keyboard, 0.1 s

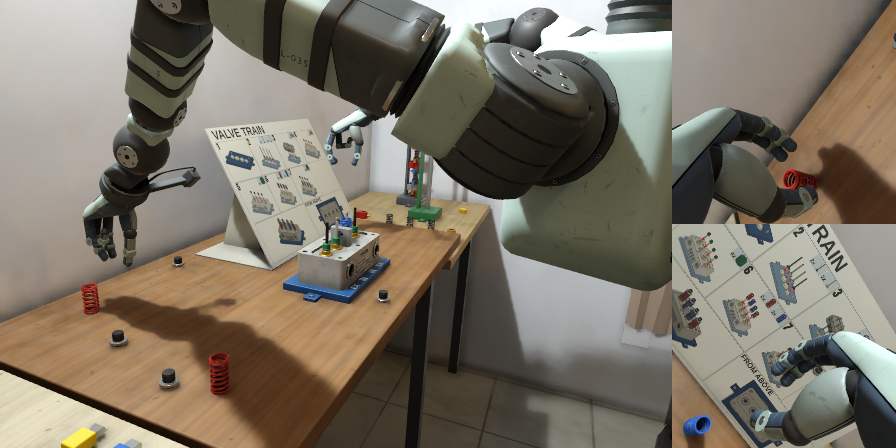R 22 159 1086, 0 100 0, -95 0 30, 34, tips 12 16 104, 20 63 105, 5 63 105, -8 34 55. L -332 261 706, 0 100 1, 86 0 -52, 35, tips 12 -16 104, 20 -63 105, 6 -63 105, -8 -34 55. Base. Camera 350, 1 27 96, 100 -3 0

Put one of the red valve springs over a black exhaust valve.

R> x1 L> a12 f3 s6 x1
